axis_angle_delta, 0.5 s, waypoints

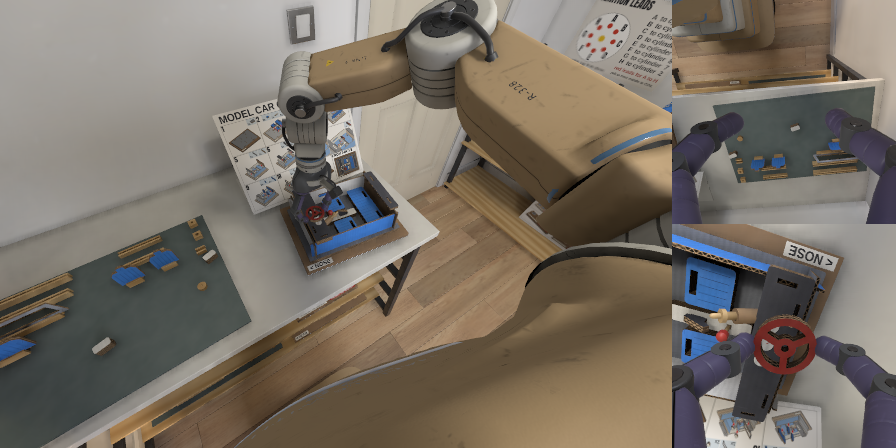R 467 -218 160, 1 0 -100, -13 99 0, 41, tips 0 -28 146, 0 29 146. L 180 298 503, 0 1 -100, 4 100 1, 60, tips 0 39 146, 0 -38 146. Base. Head -31 52. Camera 81 -40 649, 53 -32 -78, -52 -85 0

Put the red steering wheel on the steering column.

right position: -0.3 -3.0 -0.2; rotation: 0.46 0.05 -0.89 32.4; gripper: 2.6; thumb: 0.0 0.6 -0.1; index: 0.0 -1.0 -0.2
left position: 0.0 0.0 0.0; rotation: -0.93 -0.30 -0.21 0.1; gripper: 6.0; thumb: 0.0 0.0 0.0; index: 0.0 0.0 0.0
base: 0.0 0.0 0.1
